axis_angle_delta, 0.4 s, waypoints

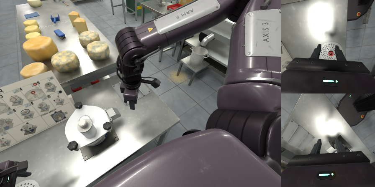R 388 -182 257, 0 0 -100, -76 65 0, 46. L 366 313 141, 0 0 -100, -98 21 0, 47. Base. Camera 118 -40 709, 51 -34 -79, -55 -84 0

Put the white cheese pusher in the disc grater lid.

done
